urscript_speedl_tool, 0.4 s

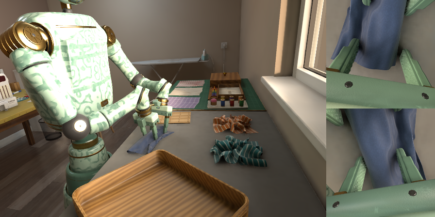R -97 438 895, 9 99 14, 85 0 -53, 50. L -60 437 959, -19 94 -28, -85 -1 53, 68. Base. Camera 454, -3 33 95, 100 8 0

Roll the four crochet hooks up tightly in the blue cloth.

speedl(in_tool([0.000, -0.005, 0.000, 0.00, 0.00, 0.00]), a=5) # right
rq_move(148) # right
speedl(in_tool([-0.001, 0.005, 0.000, 0.00, 0.00, 0.00]), a=5) # left
rq_move(111) # left
set_base([0.000, 0.000, 0.000])
